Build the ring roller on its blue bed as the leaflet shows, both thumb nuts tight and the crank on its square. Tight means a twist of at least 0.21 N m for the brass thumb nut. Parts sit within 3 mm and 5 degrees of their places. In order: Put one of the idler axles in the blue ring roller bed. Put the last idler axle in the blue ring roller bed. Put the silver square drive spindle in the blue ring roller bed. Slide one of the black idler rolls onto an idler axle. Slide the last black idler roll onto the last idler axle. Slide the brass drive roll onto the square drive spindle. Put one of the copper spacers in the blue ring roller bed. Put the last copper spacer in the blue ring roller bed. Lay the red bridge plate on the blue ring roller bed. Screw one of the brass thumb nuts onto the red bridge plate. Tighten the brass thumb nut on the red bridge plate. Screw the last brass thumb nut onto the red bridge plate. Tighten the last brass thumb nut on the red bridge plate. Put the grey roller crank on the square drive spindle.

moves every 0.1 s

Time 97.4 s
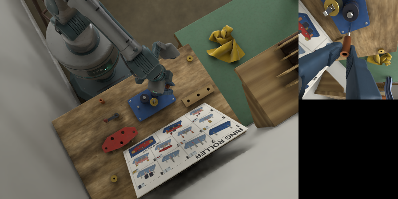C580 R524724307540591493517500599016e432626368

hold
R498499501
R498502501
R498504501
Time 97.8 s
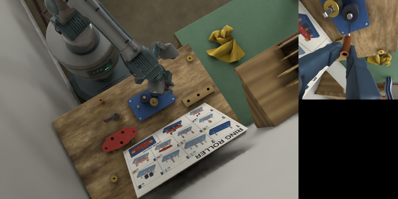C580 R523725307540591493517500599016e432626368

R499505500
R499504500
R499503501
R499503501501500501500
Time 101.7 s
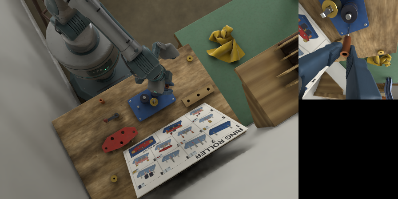C580 R524726307539592493517500599016e432626368

R502502498
R500502499
R498499501
R497499502
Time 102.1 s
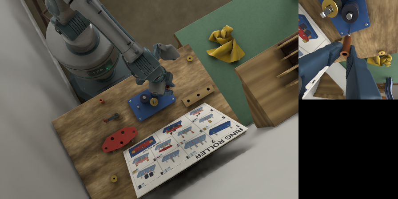C580 R524727307540592494517500599016e433626367

R498501501
R499504501
R499505501
R499504501
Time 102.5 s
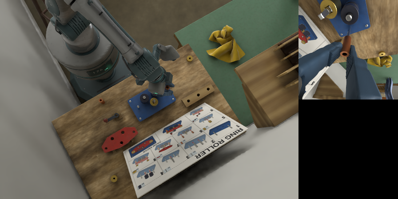C580 R524729307539592494517500599016e434626367

R499503501
R499503501
R499504501
R499504501501500500500
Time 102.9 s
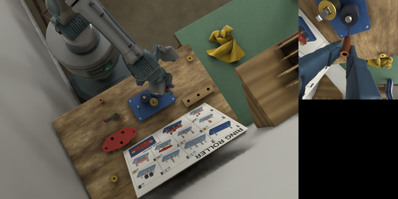C580 R524731307540592493517500599016e434627366

R499504501
R499504501
R499504501
R499503501
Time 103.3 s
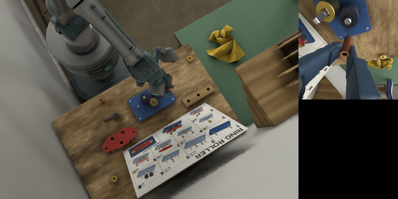C580 R524733307539592494517499599016e435627365

R499503501
R499504500
R499504500
R499503500
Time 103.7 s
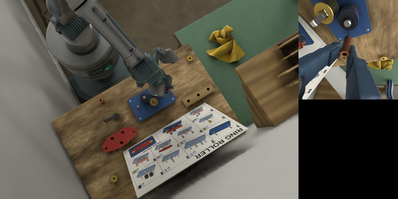C580 R524735307539592494517499599016e436627364

R499503501
R499504501
R499504501
R499504501
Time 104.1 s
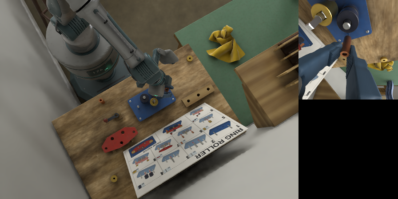C580 R524737307539592494517499599016e437627364

R499504501
R499504501501500500500
R499503501
R499503501
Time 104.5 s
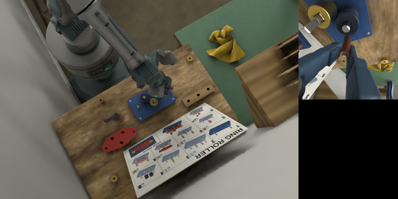C580 R524739307539592495517498599016e438628363

R499504501
R499504500
R499503500
R499503501
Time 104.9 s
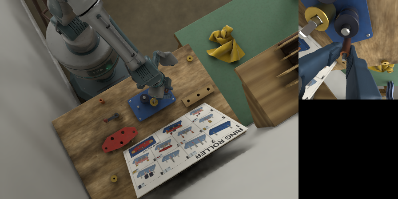C580 R524742307539592495517498598016e439628362

R499504501
R499504501
R499504501
R499504501
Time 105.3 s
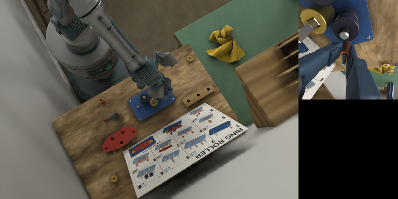C580 R524744307539592495517498599016e440628361

R499503500
R499503500
R499504500
R499505500
R499505501501500500500
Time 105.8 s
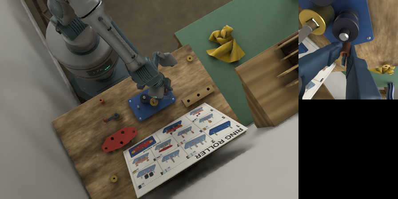C580 R524744307540592494517499599016e440628361

R499504501
hold
R499503501
hold
R499499501500500500500
hold
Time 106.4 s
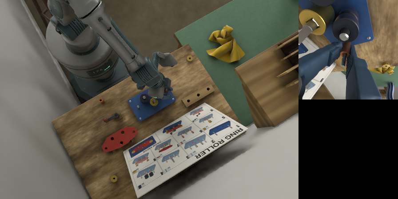C580 R524744307540592495517498599016e440628361

hold
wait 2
R499499500500500500510
R499499500500500500509
hold
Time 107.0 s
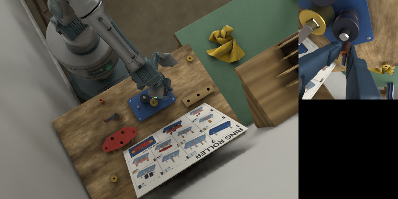C580 R524744307539592495517498599025e440628361

hold
hold
hold
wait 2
R499490502
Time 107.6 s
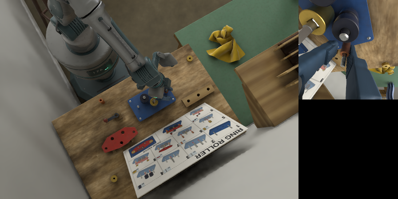C580 R524744307539592495517498598025e440628361

R499481502
R499473502
R498469501
R494461500500501500500
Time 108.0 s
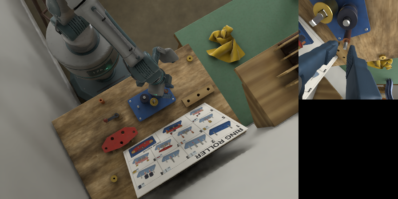C580 R523732307540592495517498598025e436627365

R487458499500502500500
R471470497500504501500
R456488496500506502509
R448502495500507502500
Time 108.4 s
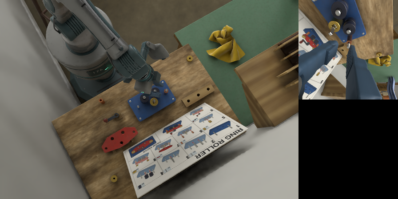C580 R510722306538592492524499597025e426625373

R447509494500507501500
R447512494500507502500
R447512494500507502500
R447512495500508502500
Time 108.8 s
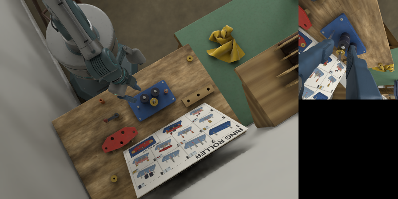C580 R488727303536592489534498594034e418625381

R446512495500508503500
R446512495500508503500
R447512495500507503500
R450512495500507502500
